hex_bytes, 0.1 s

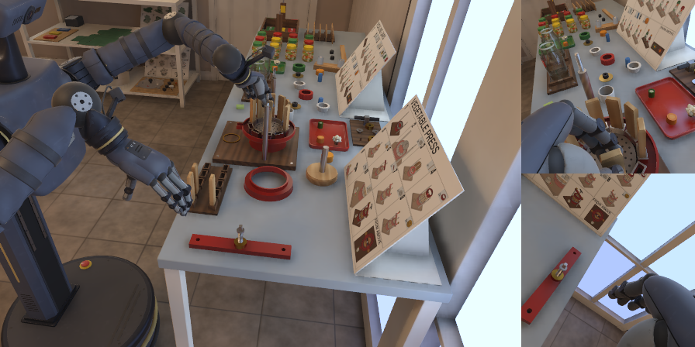R -181 486 575, 0 100 0, 99 0 -13, 96, tips 15 -12 123, 21 106 124, 4 106 125, -13 107 122, -28 104 102. L 41 509 1042, 44 90 -5, -12 0 -99, 5, tips 15 -37 124, 24 -57 126, 6 -57 125, -10 -42 56, -22 -42 51. Base. Camera 689, 2 59 81, 100 -4 0

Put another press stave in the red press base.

8008008008008008000008008008008008008008008008008008008008008008007EA7FC82A823815805FFF800800800800800800800800800800800800800800800800800800
